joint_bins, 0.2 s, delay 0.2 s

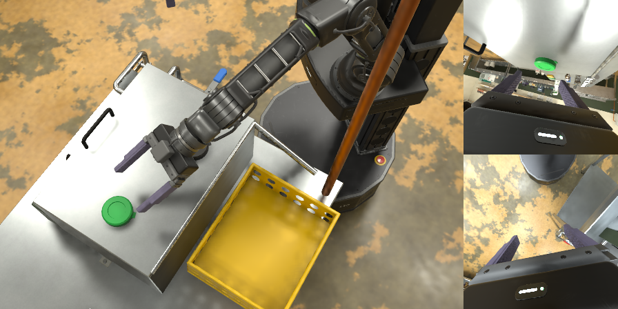R joints -18 24 -11 78 -16 81 11, 549 -198 1067, 0 0 -100, 0 100 0, 110. L joints -37 28 -69 82 35 21 -28, 721 438 1182, 82 24 -52, -31 95 -5, 92. Torso joints 538. Camera 593 862 2167, -8 -41 -91, -97 23 -1

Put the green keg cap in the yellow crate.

128 128 128 128 128 128 128 255 128 131 126 126 128 129 132 213 128
